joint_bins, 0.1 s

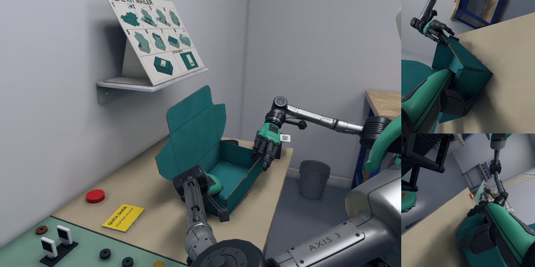R joints 46 38 -35 83 104 -91 -101, 481 -132 82, 17 39 -91, -57 79 23, 78, tips 13 28 124, 21 96 125, 4 146 109, -11 64 120, -26 62 110. L joints 54 55 -65 100 94 -38 -73, 523 122 30, 47 -12 -88, 2 99 -13, 3, tips 16 -42 122, 20 -61 125, 3 -58 124, -12 -57 120, -27 -57 108. Torso joints 291. Base. Camera 66 636 521, 63 -69 -37, -74 -68 1

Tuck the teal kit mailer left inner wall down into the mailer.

123 129 134 131 133 134 130 205 128 128 128 128 128 128 128 128 128 128 128 128 129 127 128 128 128 128 128 128 128 128 0 128 128 128 128 128 128 128 128 128 128 128 128 128 128 128 128 128 128 128
